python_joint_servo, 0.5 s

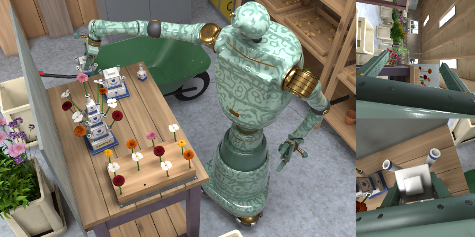R joints 54 73 -23 63 94 -95 37, 489 -695 1127, 45 -19 -88, -47 -88 -5, 58. L joints -38 10 -23 56 -7 113 -147, 80 264 783, 97 15 17, -15 -13 98, 110. Torso joints 397. Base. Camera 1173 670 2330, -46 -48 -75, -70 72 -3
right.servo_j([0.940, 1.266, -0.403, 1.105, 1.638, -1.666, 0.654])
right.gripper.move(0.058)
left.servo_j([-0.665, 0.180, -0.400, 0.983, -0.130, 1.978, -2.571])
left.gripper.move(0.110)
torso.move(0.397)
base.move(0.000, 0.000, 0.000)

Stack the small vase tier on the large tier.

right.servo_j([0.952, 1.256, -0.405, 1.090, 1.630, -1.669, 0.646])
right.gripper.move(0.047)
left.servo_j([-0.665, 0.180, -0.400, 0.988, -0.126, 1.970, -2.571])
base.move(-0.060, 0.054, -0.115)
